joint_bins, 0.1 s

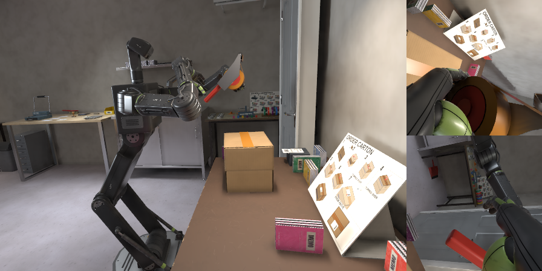R joints 84 32 -47 132 77 -74 -13, 370 9 452, 63 22 -74, -17 97 15, 96, tips 15 -36 106, 21 130 107, 4 130 108, -13 131 104, -31 125 83. L joints 87 41 -64 87 126 -53 96, 531 22 515, -23 -96 14, -64 26 72, 96, tips 16 10 123, 22 -112 121, 4 -108 125, -12 -105 122, -27 -100 105. Torso joints 466. Base. Camera 425 -1283 528, -6 97 -23, 100 4 -7

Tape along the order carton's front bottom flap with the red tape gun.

128 128 128 128 128 128 128 255 128 128 128 128 128 128 128 128 128 128 128 128 128 128 128 128 128 128 128 128 128 128 240 128 128 128 128 128 128 128 128 128 128 128 128 128 128 128 128 128 128 128
